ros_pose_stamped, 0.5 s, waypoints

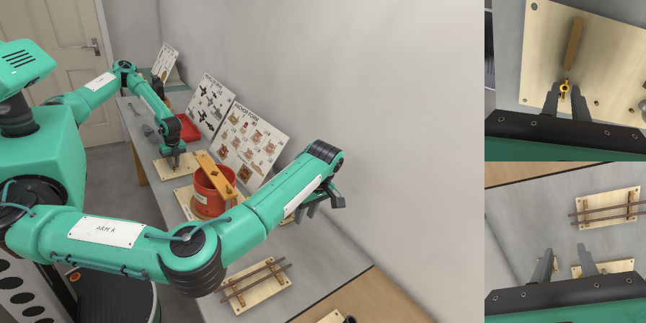R 729 -387 234, 1 0 -100, -99 -10 -1, 39. L 469 232 36, -1 0 -100, 99 17 -1, 20. Base. Camera 322 -752 768, 37 72 -58, 91 -40 8
right_pose: {position: {x: 0.7291, y: -0.3873, z: 0.2340}, orientation: {x: -0.743, y: 0.670, z: -0.003, w: 0.004}}
right_gripper: {position: 0.0385}
left_pose: {position: {x: 0.4695, y: 0.2319, z: 0.0361}, orientation: {x: -0.646, y: -0.763, z: 0.003, w: 0.004}}
left_gripper: {position: 0.0195}
base: {forward: 0.0000, left: 0.0000, turn_left: 0.000}

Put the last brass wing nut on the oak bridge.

right_pose: {position: {x: 0.7287, y: -0.3875, z: 0.2344}, orientation: {x: -0.743, y: 0.669, z: 0.003, w: 0.000}}
left_pose: {position: {x: 0.4689, y: 0.2316, z: 0.0366}, orientation: {x: -0.646, y: -0.763, z: 0.003, w: 0.003}}
left_gripper: {position: 0.0006}
base: {forward: -0.0001, left: 0.0002, turn_left: -0.001}
